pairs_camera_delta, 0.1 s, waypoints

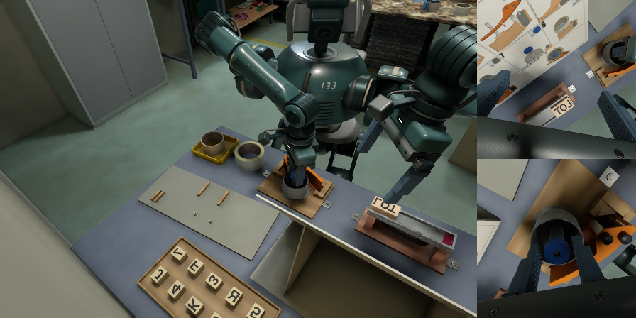R 155 42 773, 8 71 70, -19 -68 71, 38. L 244 19 505, -19 71 68, -6 -70 71, 110. Base. Camera 1513, -7 -71 -70

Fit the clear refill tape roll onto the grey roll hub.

R: position x=-5 y=-23 z=-17 rotation rx=-0.1 ry=+0.0 rz=+0.0 | L: position x=+0 y=+0 z=+0 rotation rx=-0.1 ry=-0.2 rz=+0.9 | base forward=+1 left=+0 turn_left=+0.0
